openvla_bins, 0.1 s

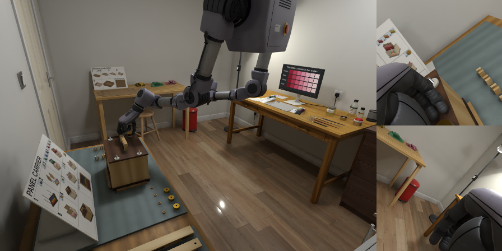R 146 -173 1534, 2 75 66, 8 -66 75, 12, tips 15 34 124, 22 60 125, 5 61 126, -11 40 66, -27 38 60. L -325 43 1105, -2 92 40, 87 -18 45, 36, tips 12 -18 125, 23 -70 125, 5 -70 125, -11 -40 66, -27 -38 60. Base. Camera 669, 2 -92 -39

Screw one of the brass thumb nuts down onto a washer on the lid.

128 128 128 128 128 128 32 128 128 128 128 128 128 128 128 128 128 128 128 128 128 128 127 130 124 128 128 128 51 129 127 128 128 128 128 128 128 128 128 128 128 128 128 128 128 128 128
